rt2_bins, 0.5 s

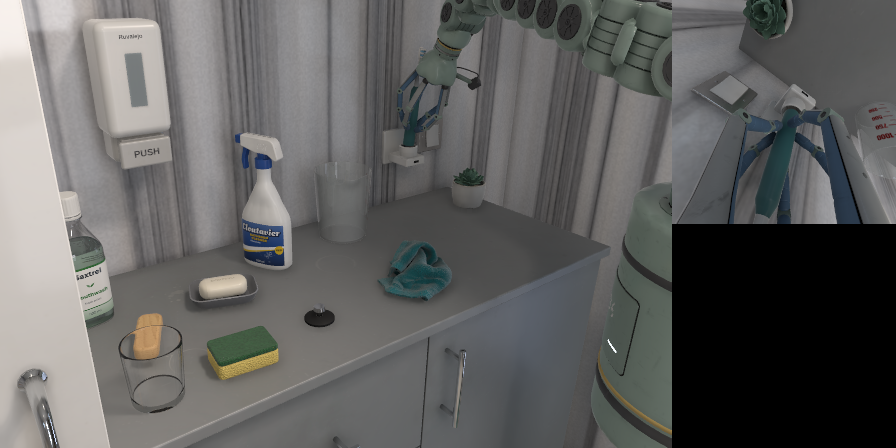R 515 -608 220, 36 -30 -88, 82 55 15, 23, tips 0 -14 191, 18 -6 191, 12 17 191, -11 15 191, -14 -5 191. Camera 354 778 535, 23 -89 -39, -97 -25 0

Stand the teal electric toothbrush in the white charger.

0 128 128 119 128 128 128 244 128 128 128 129 128 128 128 128 128 128 128 128 128 128 128
